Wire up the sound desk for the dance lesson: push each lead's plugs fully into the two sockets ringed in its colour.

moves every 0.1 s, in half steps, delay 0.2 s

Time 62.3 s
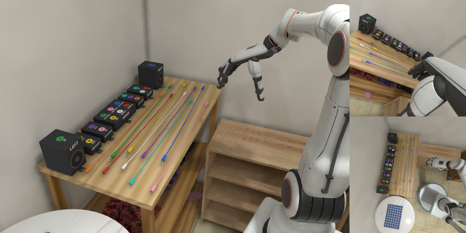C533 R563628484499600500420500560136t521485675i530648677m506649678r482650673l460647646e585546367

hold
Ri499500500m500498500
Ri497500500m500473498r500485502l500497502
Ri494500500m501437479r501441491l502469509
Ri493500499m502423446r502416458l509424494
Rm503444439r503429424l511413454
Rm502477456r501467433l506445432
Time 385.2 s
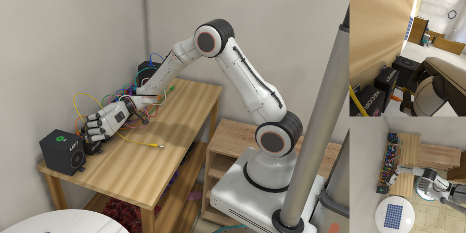C533 R413675481408536512487500401000t525552654i526579657m509565589r485561579l468559572e533573464

hold
hold
hold
R504500499t502513493i502489494
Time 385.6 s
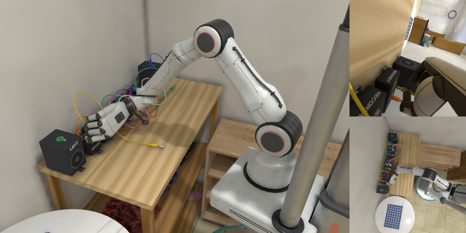C533 R412675481408536512487500401000t525552654i526579657m509565589r485561579l468559572e533573464

R508502498
R506504499
R504506501
R504510499
R504510499
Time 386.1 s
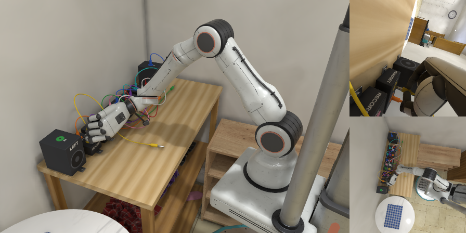C533 R413676481408536512487500401000t525552654i526579657m509565589r485561579l468559572e533573465

R504512499t503515492i503487493
R502516500t503518491i503484491
R502518500t504520489i504482489
R504516499t504523487i504479487
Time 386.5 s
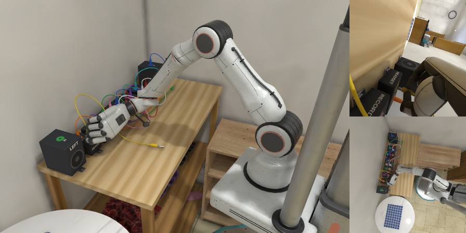C533 R413678481408536512487500401000t525552654i526579657m509565589r485561579l468559572e532575465

R504518501t505525485i505477485
R504522501t506527483i506475483
R504524501i505474483
R504520499
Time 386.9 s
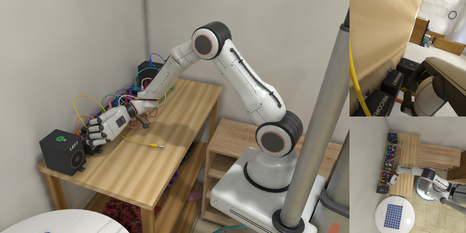C533 R413680480408536512487500401000t524552654i526579657m509565589r485561579l468559572e531576466

R504520499
R504522499
Rt505526485i506473482
R504522499
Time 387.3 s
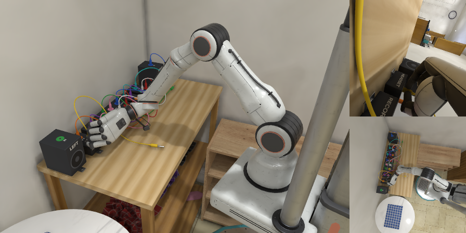C533 R413682481407536512487500401000t523553654i526579657m509565589r485561579l468559572e530577467

hold
hold
hold
hold
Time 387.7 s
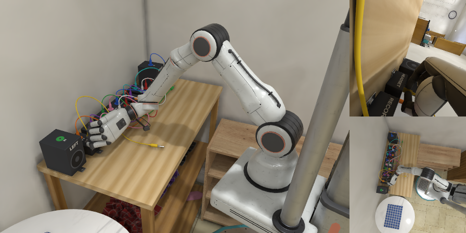C533 R413682481407536512487500401000t522553654i526579657m509565589r485561579l468559572e530577467

hold
hold
hold
hold
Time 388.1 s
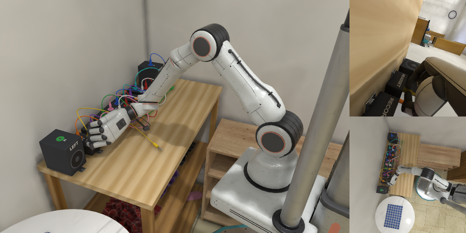C533 R413682481407536512487500401000t522553654i526579657m509565589r485561579l468559572e530577467

hold
R504510499
R504502499
R502498500
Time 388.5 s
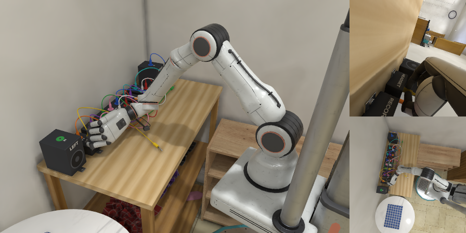C533 R413682481407536512487500401000t522553654i526579657m509565589r485561579l468559572e530577467

R502496500
hold
hold
Rt503514493i503486492
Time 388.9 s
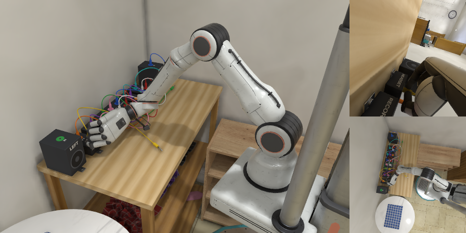C533 R413682481408537512487500401000t523553654i526579657m509565589r485561579l468559572e530576466

R502500500t499500500i500499500
Rt500499500i500501500
R504498501t499498500i499502500
R520488497500498498500t500498500i499502500
R541476492495498495500t500497500i499503500
R562468483486498485500t501494500i499507499m500498506r500498505l501498505
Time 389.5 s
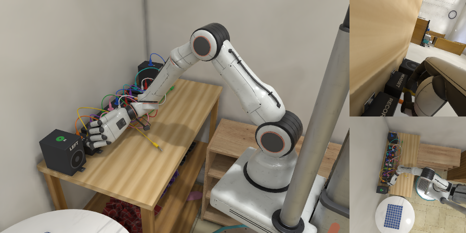C533 R413682481408536512487500401000t522551654i526581658m509565589r485561579l468559572e530576466

R575470478478498474500t501496500m500499508l501498504
R580478481471500466500m500499508r500497510l501497508
R582488491466504459500t501500500m500500509r500499506l501499505
R571498506465510455500t501500500m500500504r500500505l501500505
